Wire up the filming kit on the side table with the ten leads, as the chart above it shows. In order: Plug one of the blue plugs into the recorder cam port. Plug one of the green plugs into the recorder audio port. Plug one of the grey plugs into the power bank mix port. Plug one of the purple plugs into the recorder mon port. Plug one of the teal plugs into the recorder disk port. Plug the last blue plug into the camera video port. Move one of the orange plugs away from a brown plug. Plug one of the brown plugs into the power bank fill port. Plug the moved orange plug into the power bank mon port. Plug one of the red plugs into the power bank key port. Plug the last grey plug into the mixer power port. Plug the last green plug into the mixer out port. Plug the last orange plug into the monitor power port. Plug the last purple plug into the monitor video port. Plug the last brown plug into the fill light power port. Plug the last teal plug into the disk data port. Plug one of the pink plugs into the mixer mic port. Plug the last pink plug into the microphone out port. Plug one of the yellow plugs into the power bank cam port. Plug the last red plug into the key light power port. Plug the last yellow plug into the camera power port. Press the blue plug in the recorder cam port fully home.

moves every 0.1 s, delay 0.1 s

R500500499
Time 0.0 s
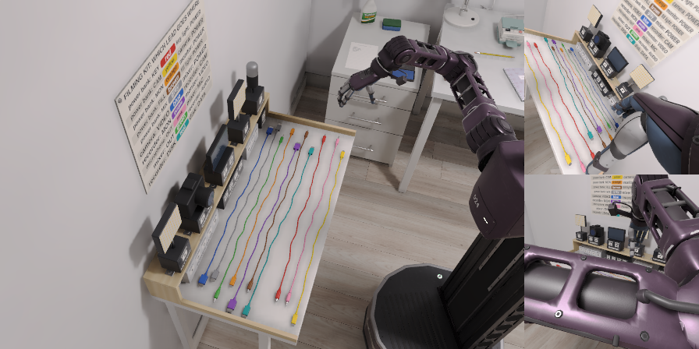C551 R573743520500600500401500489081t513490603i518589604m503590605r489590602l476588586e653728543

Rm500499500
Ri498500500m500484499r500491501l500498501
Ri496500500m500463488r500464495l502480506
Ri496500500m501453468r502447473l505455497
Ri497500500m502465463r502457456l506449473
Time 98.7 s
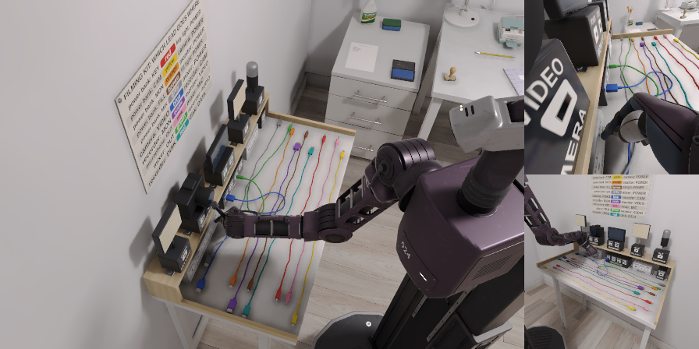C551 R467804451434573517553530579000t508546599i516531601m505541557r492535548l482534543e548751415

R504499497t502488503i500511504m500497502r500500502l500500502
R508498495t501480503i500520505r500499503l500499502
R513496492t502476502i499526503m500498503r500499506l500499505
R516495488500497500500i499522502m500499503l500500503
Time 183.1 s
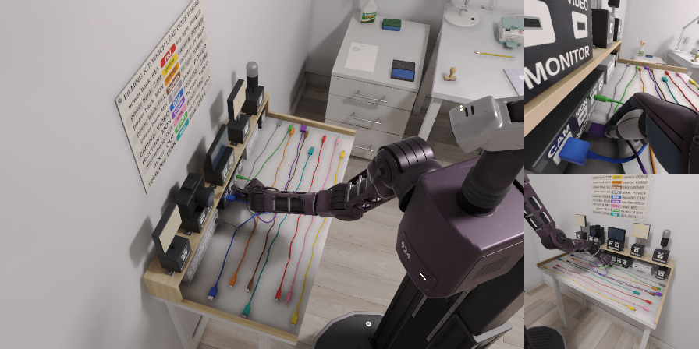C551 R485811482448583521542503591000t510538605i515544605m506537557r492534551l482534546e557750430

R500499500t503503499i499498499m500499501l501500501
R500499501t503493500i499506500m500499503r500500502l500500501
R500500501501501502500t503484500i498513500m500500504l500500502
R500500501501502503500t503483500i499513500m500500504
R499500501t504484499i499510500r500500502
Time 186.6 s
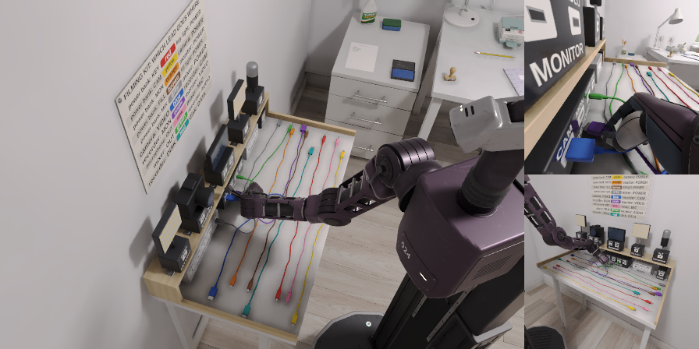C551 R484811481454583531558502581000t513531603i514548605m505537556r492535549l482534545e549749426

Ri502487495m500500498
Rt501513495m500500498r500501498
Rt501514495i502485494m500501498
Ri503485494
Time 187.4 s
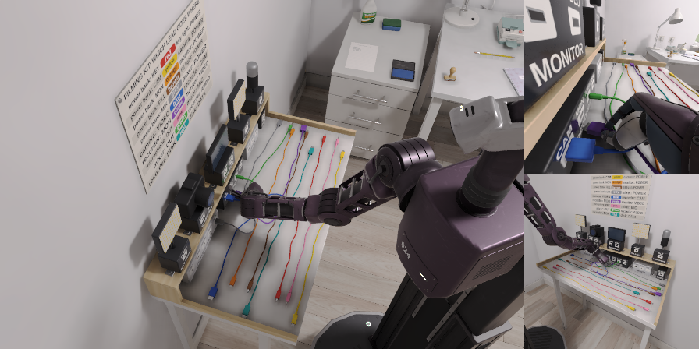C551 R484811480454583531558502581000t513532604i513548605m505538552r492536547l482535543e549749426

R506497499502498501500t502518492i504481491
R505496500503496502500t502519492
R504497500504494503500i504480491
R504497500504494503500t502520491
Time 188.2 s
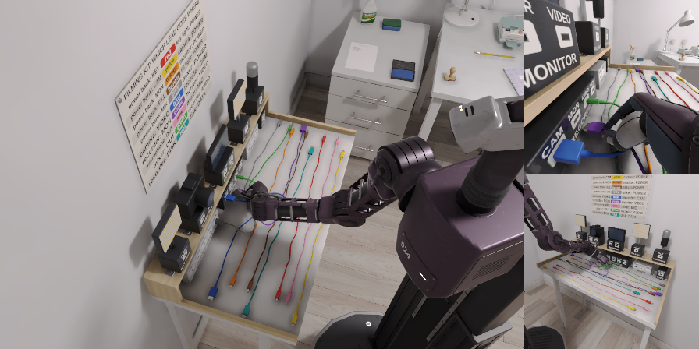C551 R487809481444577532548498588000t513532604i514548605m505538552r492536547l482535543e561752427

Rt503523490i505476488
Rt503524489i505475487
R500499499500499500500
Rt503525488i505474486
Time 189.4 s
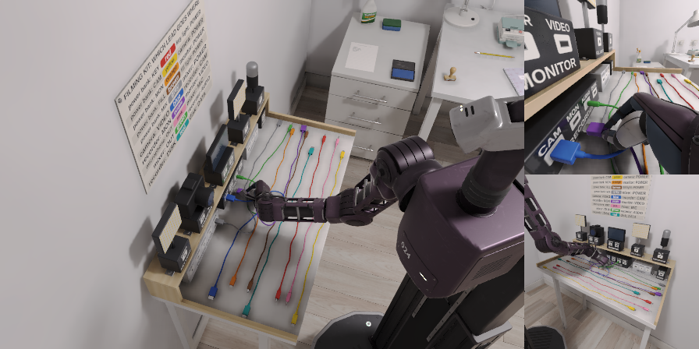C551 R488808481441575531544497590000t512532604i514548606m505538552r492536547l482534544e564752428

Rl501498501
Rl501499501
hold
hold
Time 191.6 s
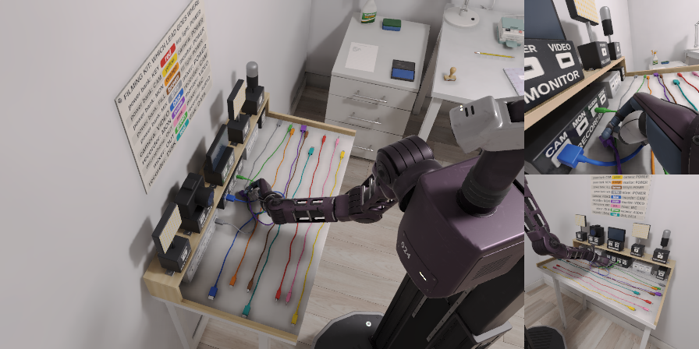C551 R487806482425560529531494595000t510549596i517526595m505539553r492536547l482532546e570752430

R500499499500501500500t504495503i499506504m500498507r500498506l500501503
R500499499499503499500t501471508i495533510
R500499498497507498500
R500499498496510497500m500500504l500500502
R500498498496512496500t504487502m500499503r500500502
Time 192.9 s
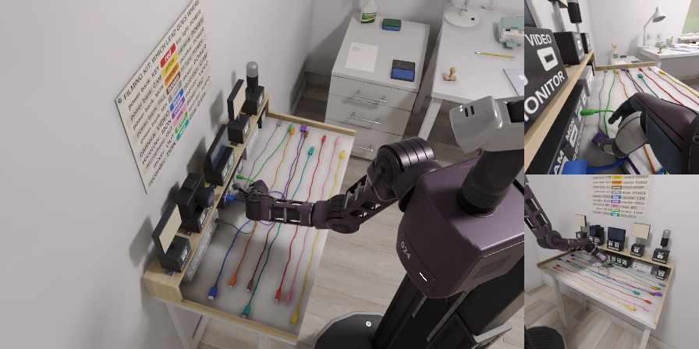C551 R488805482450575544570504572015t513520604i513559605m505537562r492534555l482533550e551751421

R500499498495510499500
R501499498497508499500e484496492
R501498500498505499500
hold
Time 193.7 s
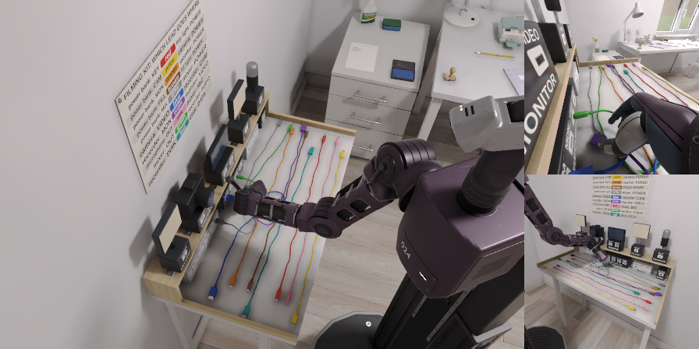C551 R488805482459579546580507560015t513520604i513559605m505537562r492534555l482533550e545749418

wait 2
R499501500
R496503501
R493505501501502500500
R492508501501503499500
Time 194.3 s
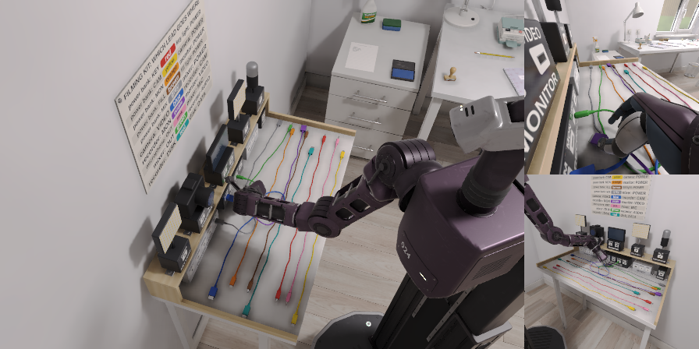C551 R487806482459579546580507560015t513520604i513559605m505537562r492534555l482533550e543748418

R495508500
R499508498500501499500
R502506498
R502505498
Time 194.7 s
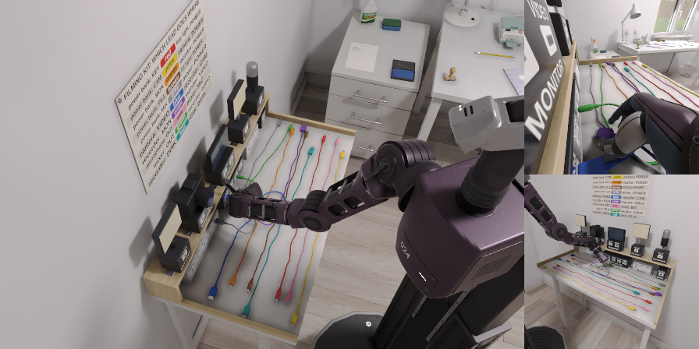C551 R485809482461579548581505558015t513520604i513559605m505537562r492534555l482533550e537745421

R501503498
hold
hold
hold
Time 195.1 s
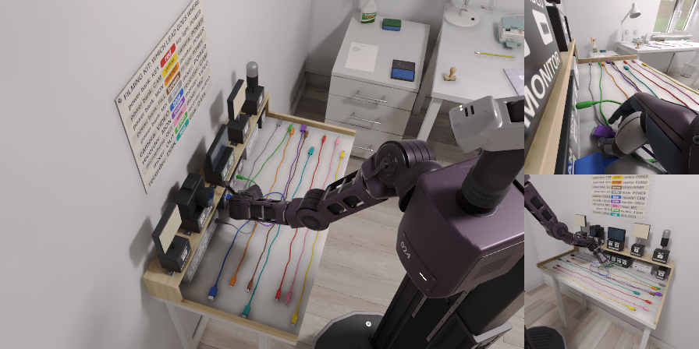C551 R485811482461579548581505558015t513520604i513559605m505537562r492534555l482533550e536744421

Rt500505500i500496500
hold
Ri500496500
Rt500504500i500496500
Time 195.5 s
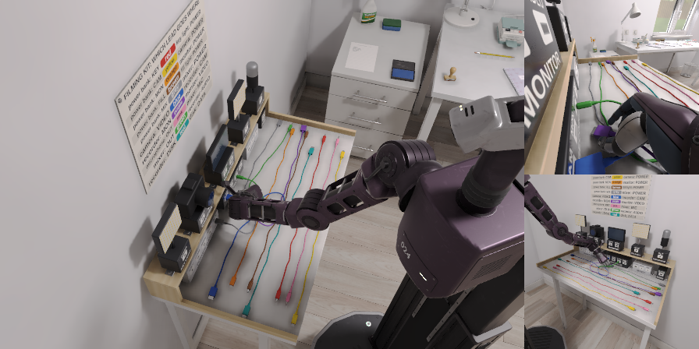C551 R485811482461579548581505558010t513524604i513556605m505537562r492534555l482533550e536744421

Ri500496500
Rt499500500i500499500
Rt500509498i501491498m500500499r500500499l500500499
Rt501517494i503483494m500500497r500500497l500500498
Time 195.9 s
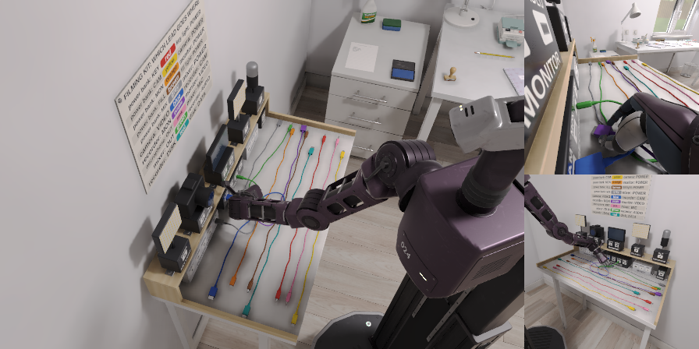C551 R485811482461579548581505558009t513524605i513555605m505537562r492534555l482533550e536744421

Rt502522492i504479492l501500498
Rm500500497l501500498
Rt501512496i501490496m500500497r500500498l501501498
Rt502513496r500500498
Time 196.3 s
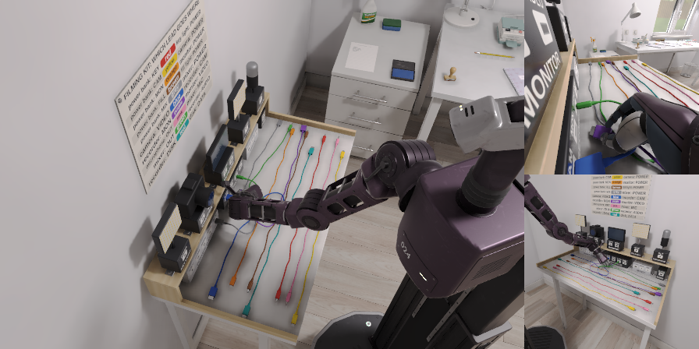C551 R485810482461579548581505558000t512532603i516545603m505537559r492534552l483533548e537744421

Rt500502500i498499500m500500497r500500498l500500498
Rt500497501i499502501r500500498l500500498
Rt499497501i499501501m500500499r499501499
Rt500502499i501497499
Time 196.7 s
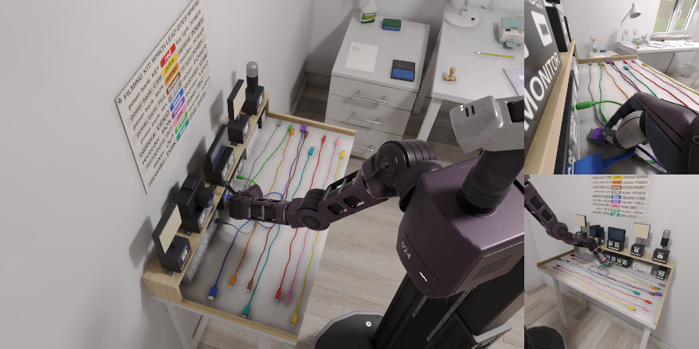C551 R486811482461579547581505558000t514535602i514545603m505537555r492534550l482533545e536744421

R501499499t500503499m500500499r500501499l500501499
Rm500501498r500501498
Rt500505499i500495499l500501499
Rt499498502i499502502m500499508r500498507l500499506
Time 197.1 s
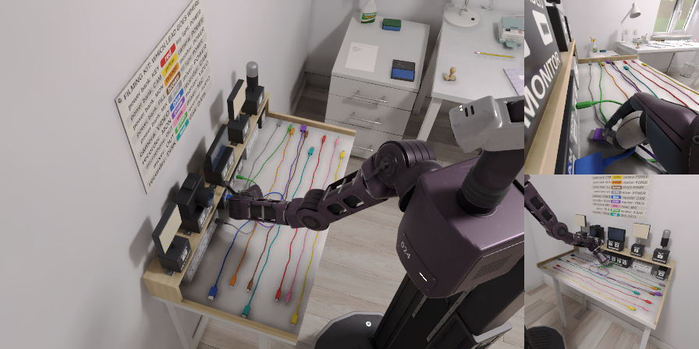C551 R485811482461579548581505558000t514535602i515544603m505538554r492535548l482534544e537744421

Rt499498502i499502502r500498507l500498506
Rt499500502i500500502
Rt499497501i499502501
Rt499484500i498516500
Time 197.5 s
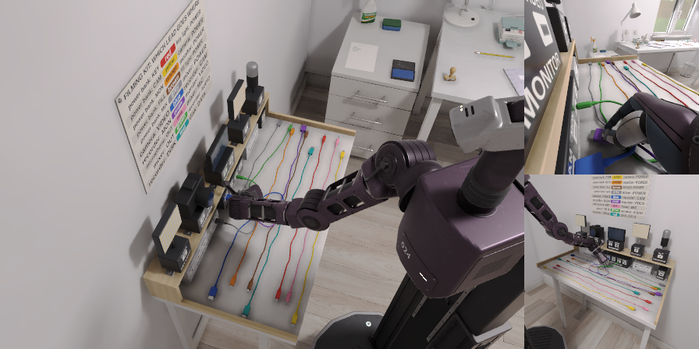C551 R486810482461579548581505558000t513534604i514546606m505536562r492534555l482533550e537744421

Rt499481499i499513499
Rt499482499i500510499
Rt499492499
Rt500501501i500501500
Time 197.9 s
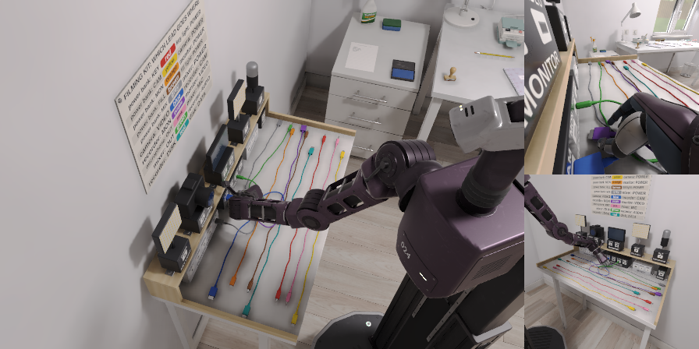C551 R486811482461579548581505558019t513516604i513558606m505536562r492534555l482533550e537744421

Rt500503501
Rt500504501
Rt500503500
hold
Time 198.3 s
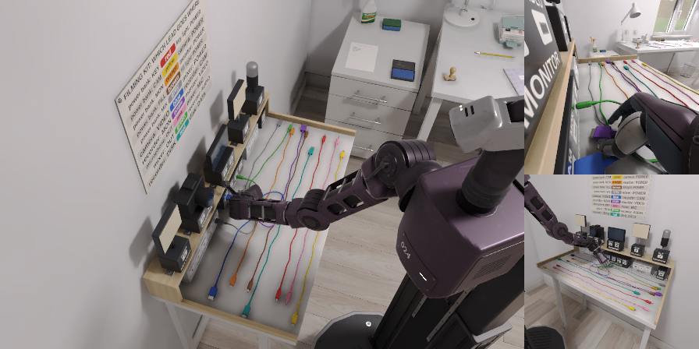C551 R486811482461579547581505558016t513519605i513559606m505536562r492534555l482533550e537744421

R501500499
hold
R501500499
R500500499501498498500
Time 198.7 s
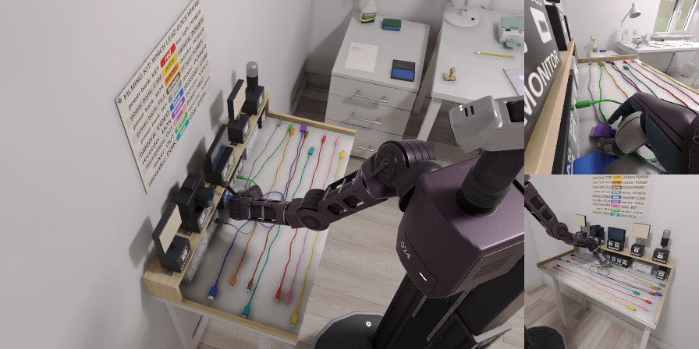C551 R486811482461579548581505558015t513520605i513559606m505536562r492534555l482533550e537744421

R500500498501494497500
R499500498502492496500
R499500498502492496500
R499501498502494497500
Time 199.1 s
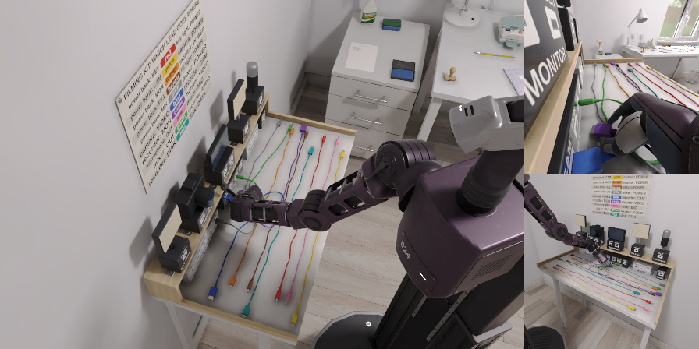C551 R485811481461580546576500565014t513521604i513559606m505536562r492534555l482533550e538745421

R500502498t499499500
R501502498
R500502498t498498500
hold
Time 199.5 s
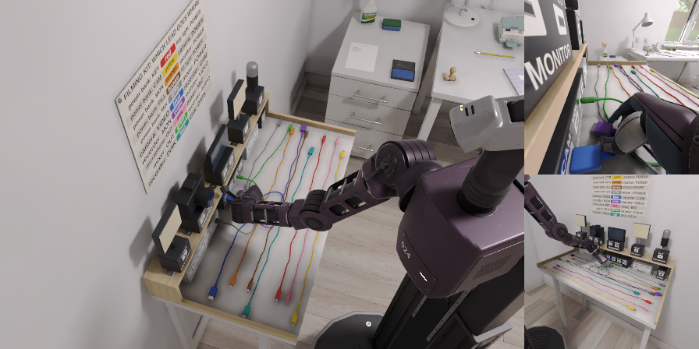C551 R485812481461580545574499567014t514521604i513559606m505536562r492534555l482533550e538745421

hold
Rt498497500
hold
Rt498497500
Rt498497500
Rt497496500
R500501498501500499500t499503500i500494500
R500500499502500497500t499504500
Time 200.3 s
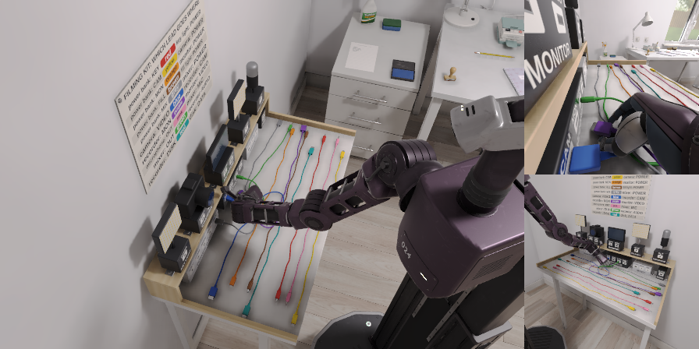C551 R485812481461580545574499567013t513521604i513558606m505536562r492534555l482533550e538745421

R501499499504500496500i500494500
R501498500505501495500t499504500i500493500
R502499501504501496500t500503499i501494498
Rt500513496i502485495m500500498r500500499l501501499
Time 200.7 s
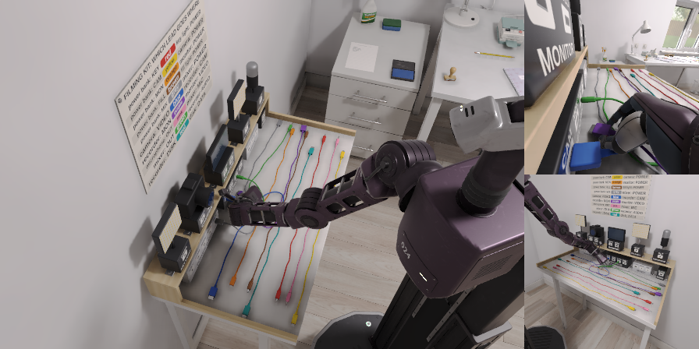C551 R485812481465580549574491566009t513523605i513552606m505536562r492534555l482533550e534742422

R501499500501500499500t502522493i504478491m500500497r500500497l501500498
Rt502525491i505476490l501500498
Rm500500497l500500498
R501499499m500500497r500500498l500500498
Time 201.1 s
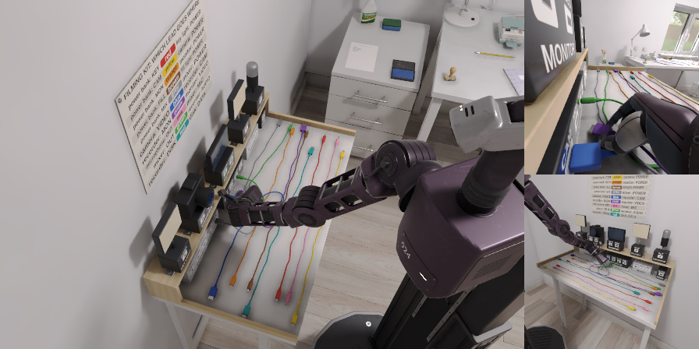C551 R485812482466580550574490566007t513524605i513551606m506536559r492533553l482533548e533742422

Rr500500498
Rm500500497r500500498l501500498
hold
Rm500500497r500500498l500501498
hold
Rm500500498r500501498l501499501
hold
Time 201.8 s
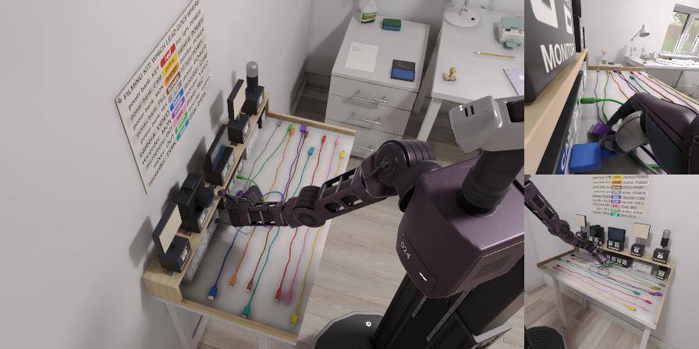C551 R485812482466580550574490566007t513524605i513551606m506537553r492534548l483532546e533742422

hold
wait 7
R502497500500499501500
R503495500501497502500
R504494500502492504500
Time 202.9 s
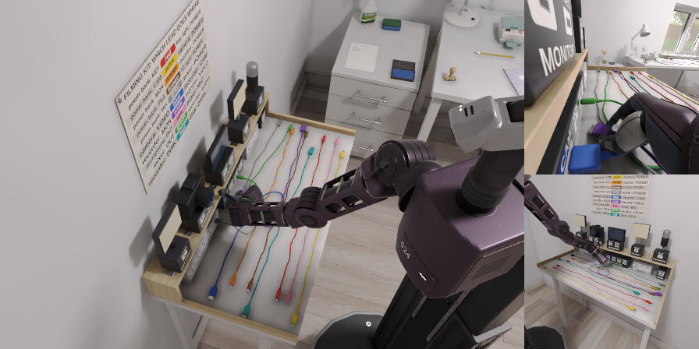C551 R486811482464579549573491568007t513524605i513551606m506537553r492534548l483532546e537744421

R504493501503487507500
R504493501503483510500
R504494501503481511500
R504494501502480512500
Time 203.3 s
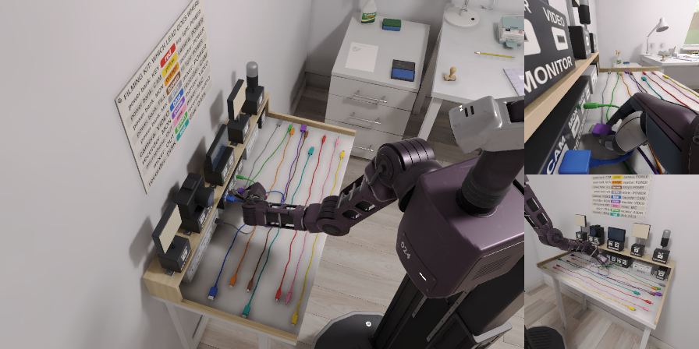C551 R486809482445572542558496582007t513524605i513551606m506537553r492534548l483532546e554751420

R503494501501480512500
R502494501500481511500
R501494502500484510500
R499495502500488507500
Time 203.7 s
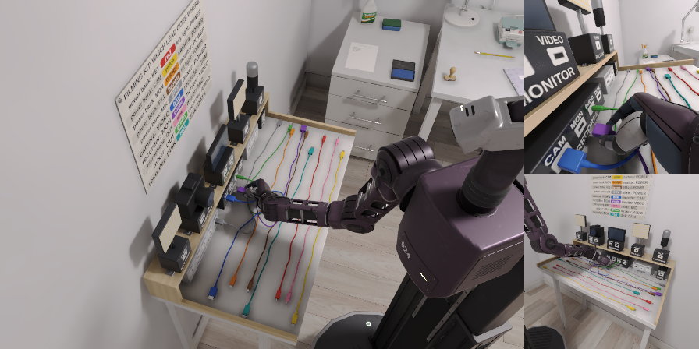C551 R487806483426562526535503594007t513524605i513551606m506537553r492534548l483532546e568753425

R498497501500493504500
R498498500500497502500
hold
hold
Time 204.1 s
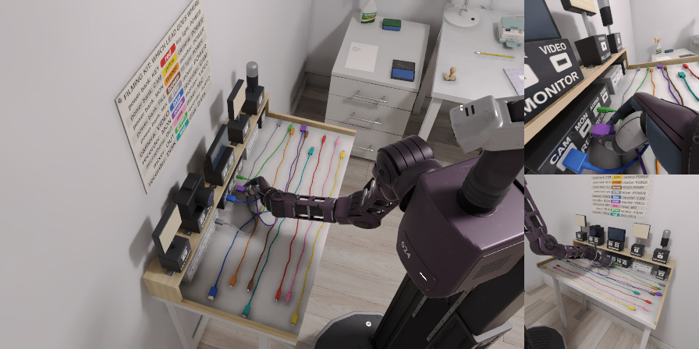C551 R486805483422559521529504596007t513524605i513551606m506537553r492534548l483532546e570753426

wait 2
R497500500
R495500501499499499500
R496500501
hold
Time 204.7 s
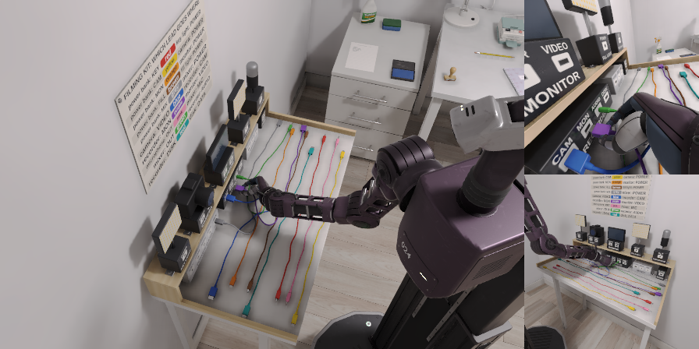C551 R484805483422560520528505596007t513524605i513551606m506537553r492534548l483532546e568752427

R500499499
hold
hold
hold
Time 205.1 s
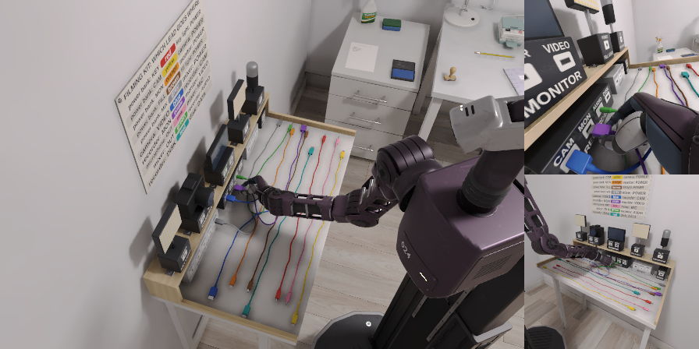C551 R484805483422560519528505596007t513524605i513551606m506537553r492534548l483532546e568752427

R499500499
hold
R497499500
R496499501
R496499501
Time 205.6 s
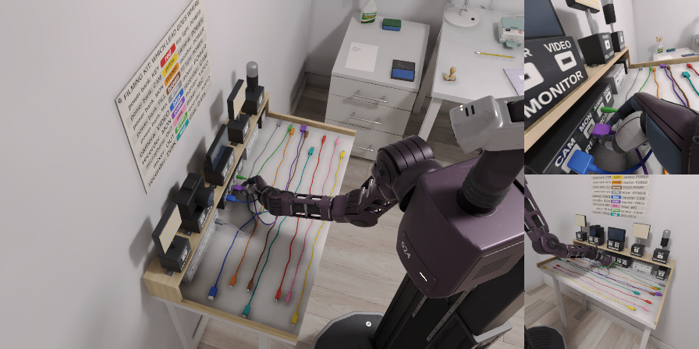C551 R483805484422560519528505596007t513524605i513551606m506537553r492534548l483532546e567752428

R496499500
hold
hold
hold
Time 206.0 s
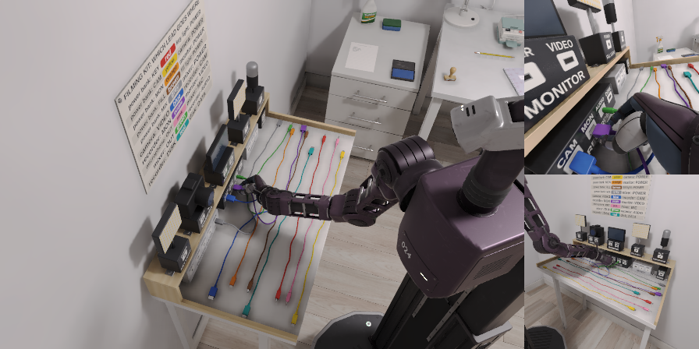C551 R483805484423560520528505596007t512525604i513551606m506537553r492534548l483532546e566752428

R497499500500501500500
R497499500500502500500
R496499500499502501500
hold
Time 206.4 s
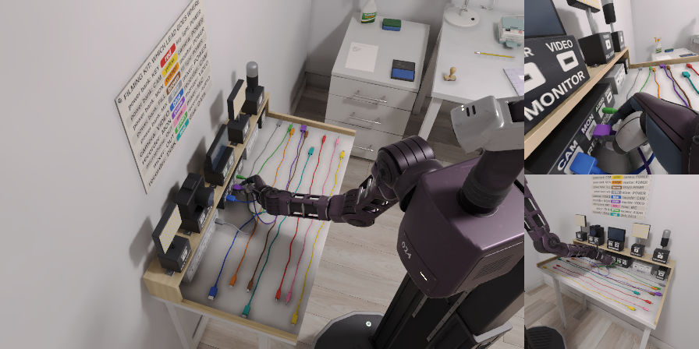C551 R483805484423560521530506595007t511525604i513551606m506537553r492534548l483532546e565752427

R496499500500501500500
hold
hold
hold
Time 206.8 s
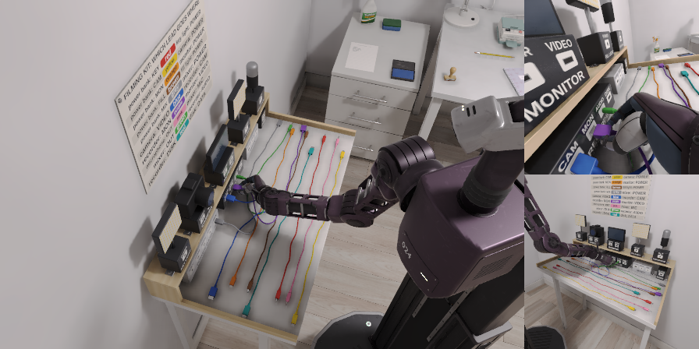C551 R482805484423560521531506595006t511525604i513551606m506537553r492534548l483532546e565752427

Rt503513497i502487496m499500508r500500506l499501504
Rt505525491i505475489m500500506r500500504l499501502
Rt506534484i507466481m500501502r499501501l500501500
R497499500500500501500m500500497r500500498
R496499499497502502500t506534484r500500498l501501498
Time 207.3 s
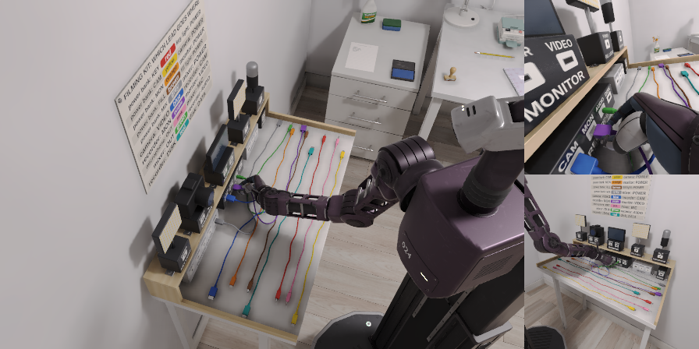C551 R482805484423560521531506595006t510526604i513551606m506537558r492534552l482533547e565752427

R495499499495505502500m500500497r500500498l500500498
R494498499493507502500
R493498499494507502500i507465480m500500498r500500498l500500498
R493499499496504502500
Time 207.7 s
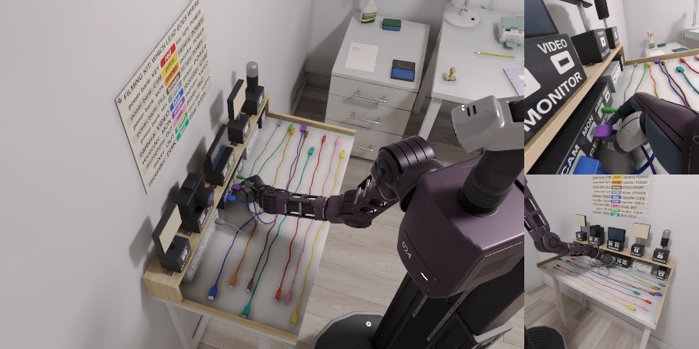C551 R482805485424560523538514592005t507526604i513552606m505537555r492534549l482533545e563752426

Rt510533484m500501498r500501498l500501498
hold
hold
R496499498t510531486i506467482r499501499l500501499
